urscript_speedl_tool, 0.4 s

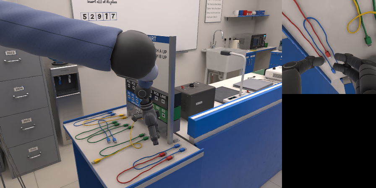R 59 577 906, 22 97 -5, 0 5 100, 25, tips 0 -24 158, 15 23 160, -15 23 160. Base. Camera 1464, -1 34 94, 100 2 0

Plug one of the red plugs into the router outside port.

speedl(in_tool([-0.006, -0.029, 0.042, 0.01, 0.00, 0.01]), a=5)
rq_move(213)
set_thumb([0.000, 0.000, 0.000])
set_index([0.000, 0.000, 0.000])
set_middle([0.000, 0.000, 0.000])
set_base([0.000, 0.000, 0.000])
